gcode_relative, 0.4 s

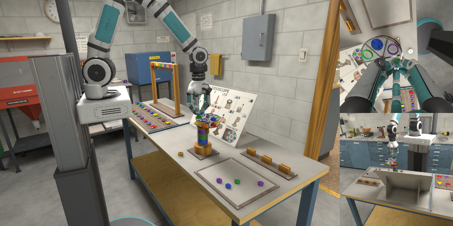R 472 -60 230, 0 0 -100, -61 79 0, 11, tips 0 -13 147, 13 -4 147, 8 11 147, -8 11 147, -13 -4 147. Base. Camera 121 -896 535, 23 92 -32, 96 -26 -6

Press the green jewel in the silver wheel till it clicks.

G91 G1 X0.1 Y0.1 Z-11.7 A0.0 B0.0 C0.0 S0.0
M100 (thumb) 0.0 5.1 -0.8
M100 (index) -6.1 2.3 -1.4
M100 (middle) -4.1 -5.2 -1.5
M100 (ring) 4.1 -5.1 -1.5
M100 (little) 6.2 1.4 -1.5
